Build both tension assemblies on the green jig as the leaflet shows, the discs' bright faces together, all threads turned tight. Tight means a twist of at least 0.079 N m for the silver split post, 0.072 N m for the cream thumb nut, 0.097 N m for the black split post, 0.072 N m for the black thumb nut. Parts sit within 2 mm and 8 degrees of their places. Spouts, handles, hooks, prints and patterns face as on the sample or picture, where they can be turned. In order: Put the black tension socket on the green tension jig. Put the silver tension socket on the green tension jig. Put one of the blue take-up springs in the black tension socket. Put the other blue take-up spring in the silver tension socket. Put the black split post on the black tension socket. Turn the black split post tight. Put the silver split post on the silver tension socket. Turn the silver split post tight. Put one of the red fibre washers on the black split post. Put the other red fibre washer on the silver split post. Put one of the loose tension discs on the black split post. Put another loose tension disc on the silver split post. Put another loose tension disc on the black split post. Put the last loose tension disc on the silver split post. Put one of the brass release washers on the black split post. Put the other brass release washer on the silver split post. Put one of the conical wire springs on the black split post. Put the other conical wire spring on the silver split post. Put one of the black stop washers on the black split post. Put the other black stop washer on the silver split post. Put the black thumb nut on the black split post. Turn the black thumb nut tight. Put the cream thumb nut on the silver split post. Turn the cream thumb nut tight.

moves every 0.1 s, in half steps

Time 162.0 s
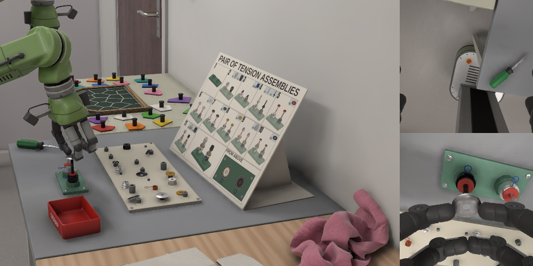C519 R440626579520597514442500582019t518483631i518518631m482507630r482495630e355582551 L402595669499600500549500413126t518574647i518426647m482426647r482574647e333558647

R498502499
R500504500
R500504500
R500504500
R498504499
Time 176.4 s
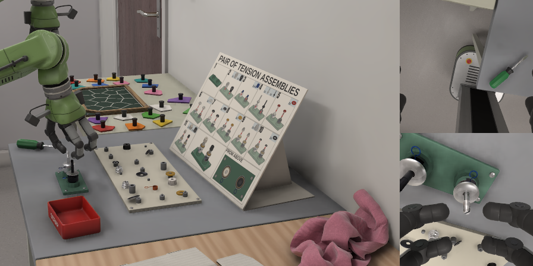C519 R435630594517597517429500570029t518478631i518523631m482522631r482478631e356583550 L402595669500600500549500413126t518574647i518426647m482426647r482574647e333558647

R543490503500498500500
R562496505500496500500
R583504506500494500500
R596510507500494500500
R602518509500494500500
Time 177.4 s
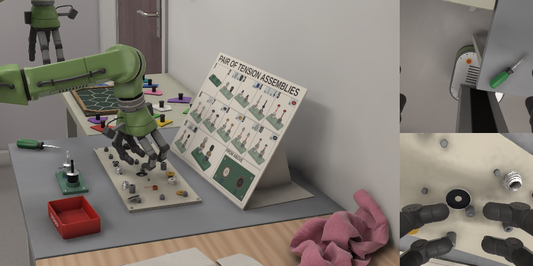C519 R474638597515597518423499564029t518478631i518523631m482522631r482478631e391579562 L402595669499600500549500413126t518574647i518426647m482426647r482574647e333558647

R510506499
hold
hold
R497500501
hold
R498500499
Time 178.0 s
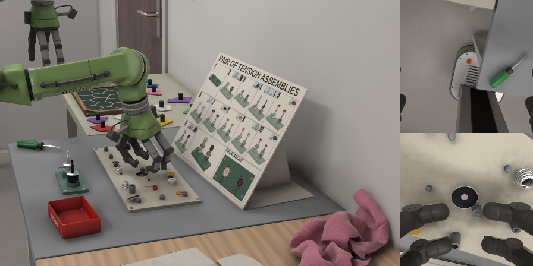C519 R475639597515597519423500563029t518478631i518523631m482522631r482478631e392579562 L402595669499600500549500413126t518574647i518426647m482426647r482574647e333558647

R498502499
R498506499
R498510499
R498510499
R498510499
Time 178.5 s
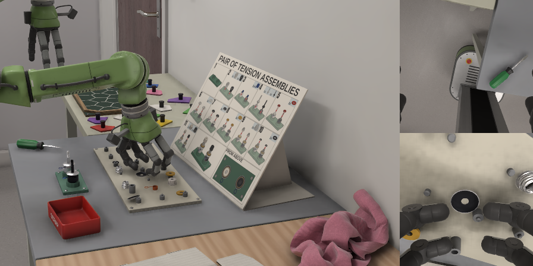C519 R475641597515597519423500563029t518478631i518523631m482522631r482478631e392579562 L402595669500600500549500413126t518574647i518426647m482426647r482574647e333558647

R498508499
R498506499
hold
Ri500499500
hold
Rt500500499
Rt500502500i500497500m500497500r500503500
Rt500505500i500495500m500495500r500505500
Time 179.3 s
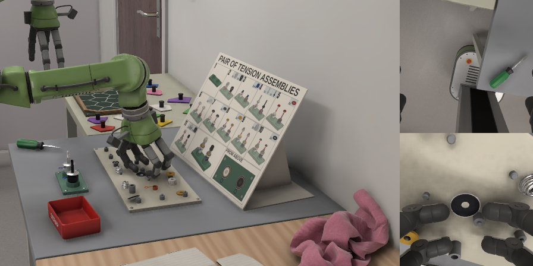C519 R475642597515597519423500563027t518478630i518522630m482522631r482478631e392579562 L402595669500600500549500413126t518574647i518426647m482426647r482574647e333558647

Rr500505500
Ri500495500m500495500r500505500
Rt500498500i500500501m500495500r500505500
Rm500495500r500505500
Ri500501500m500495500r500505500
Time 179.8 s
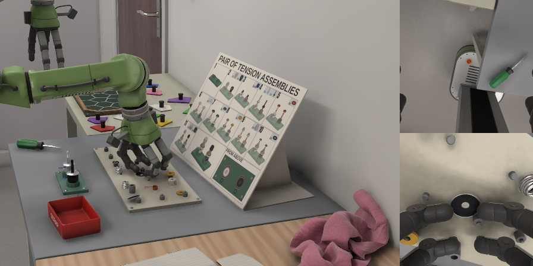C519 R475642597515597519423500563021t518481630i518518631m482514631r482486631e392579562 L402595669500600500549500413126t518574647i518426647m482426647r482574647e333558647

Rm500495500r500505500
Rm500495500r500505500
Rm500495500r500505500
Rm500495500r500505500
Rt500503500i500499500m500499499r500501499
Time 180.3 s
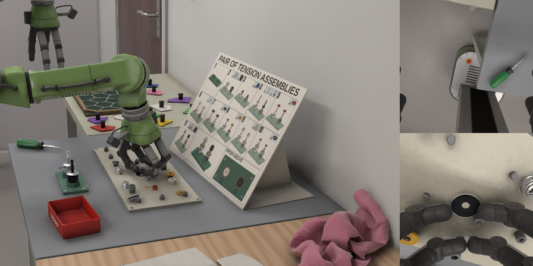C519 R475642597515597519423500563021t518480630i518518630m482508631r482492631e392579562 L402595669500600500549500413126t518574647i518426647m482426647r482574647e333558647

Rt500504500i500496499m500498498r500502498
Rt500504500m500497498r500503498
hold
Rt500503499
Ri500495498
R497500501501502498500
Rt500503499
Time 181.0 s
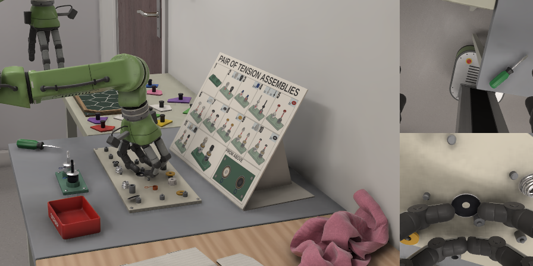C519 R475642597515597519423500564019t518483630i518518631m482507630r482494630e392579562 L402595669500600500549500413126t518574647i518426647m482426647r482574647e333558647

R497500501500500500500t500504499i500494498m500497498r500503498
hold
hold
R498498499
R498494499
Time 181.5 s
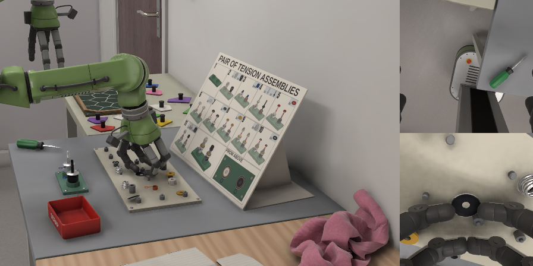C519 R475642597515597518423500564019t518483631i518518631m482506630r482494630e392579562 L402595669499600500549500413126t518574647i518426647m482426647r482574647e333558647

R498486499
R495478497
R485470493500504500500t500503498i500495498
R472464488500506500500i500496498m500498499r500502499
R454460479500510500500
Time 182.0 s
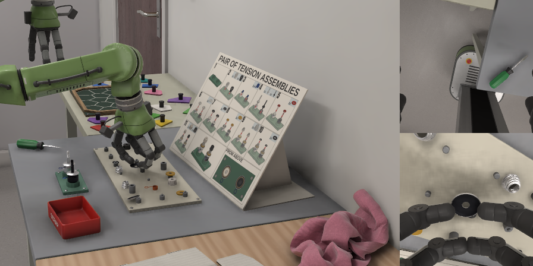C519 R471635595516597518425500566019t518483631i518518631m482506630r482494630e389580561 L402595669499600500549500413126t518574647i518426647m482426647r482574647e333558647

R441458471500512500500
R424460463500516500500i500495498
R415466459500518500500
R411474457500518500500
R416482460499518502500m500497499r500503499
